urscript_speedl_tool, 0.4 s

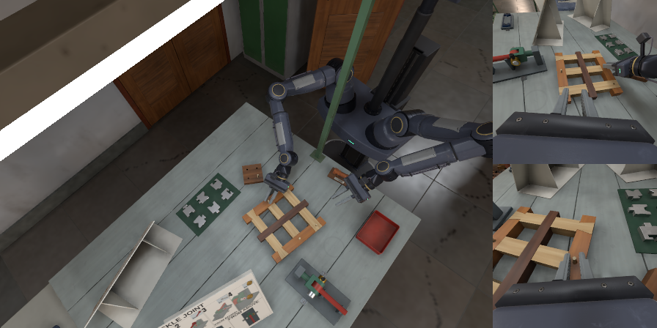R 6 1202 417, -43 63 -65, -83 0 55, 16. L 286 1071 363, -76 57 -31, -38 0 93, 24. Base. Camera 1251, -7 89 45, 100 8 0

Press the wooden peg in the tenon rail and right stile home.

speedl(in_tool([0.022, -0.002, -0.017, 0.00, 0.00, 0.00]), a=5) # right
rq_move(218) # right
speedl(in_tool([0.000, 0.000, 0.000, 0.00, 0.00, 0.00]), a=5) # left
rq_move(201) # left
set_base([0.000, 0.000, 0.000])
